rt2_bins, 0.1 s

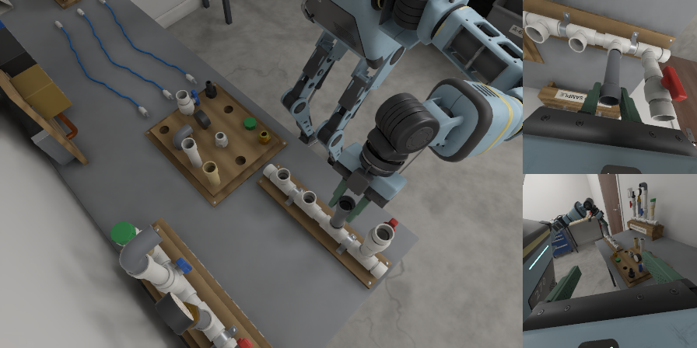R 392 -231 1147, 20 96 -18, 98 -21 -1, 110. L 512 493 1029, 46 5 -89, -10 100 0, 33. Base. Camera 754 592 1637, -24 -38 -89, -79 61 -5

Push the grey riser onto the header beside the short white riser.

0 128 128 128 128 128 128 0 128 128 124 128 128 128 254 128 128 128
